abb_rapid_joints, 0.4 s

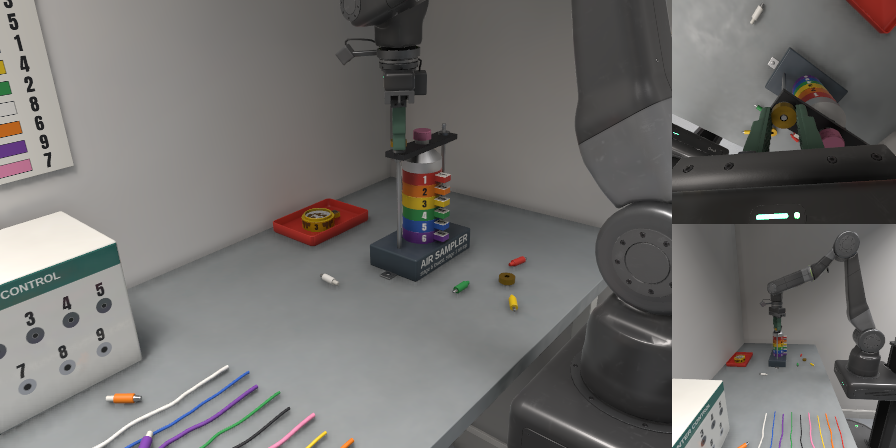R joints 8 28 82 0 70 -47, 525 -127 1050, 0 0 -100, 63 -77 0, 27. Torso joints 459. Base. Camera -73 635 1323, 65 -65 -40, -72 -69 -5
MoveAbsJ [7.5,27.7,82.1,0.1,70.3,-46.8], vmax, fine, tool0;
g_MoveTo 26.6;
Set_torso [458.9];
Set_base [0.0,0.0,0.0];

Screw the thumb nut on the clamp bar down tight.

MoveAbsJ [7.6,27.9,82.0,0.2,70.3,5.0], vmax, fine, tool0;
g_MoveTo 0.3;
Set_base [-0.1,0.0,0.0];
